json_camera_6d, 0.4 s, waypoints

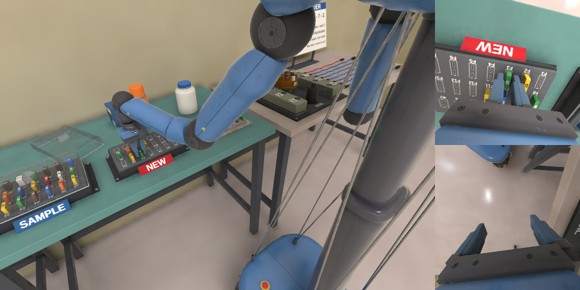R 707 -178 1117, 6 80 60, -74 -36 56, 94. L -315 28 916, 6 80 60, -82 38 -43, 19. Base. Camera 614, -6 -80 -60
{"right": {"position": [0.707, -0.178, 1.117], "rotation": [-0.666, 0.475, -0.575, -0.744, -0.364, 0.561], "gripper": 0.094}, "left": {"position": [-0.315, 0.028, 0.916], "rotation": [0.565, 0.466, -0.681, -0.823, 0.376, -0.426], "gripper": 0.019}, "base": [0.000, 0.000, 0.000]}

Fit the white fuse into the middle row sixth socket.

{"right": {"position": [0.707, -0.177, 1.117], "rotation": [-0.666, 0.475, -0.575, -0.744, -0.364, 0.561], "gripper": 0.094}, "left": {"position": [-0.307, 0.001, 0.903], "rotation": [0.565, 0.466, -0.681, -0.823, 0.375, -0.426], "gripper": 0.022}, "base": [0.000, 0.000, 0.000]}
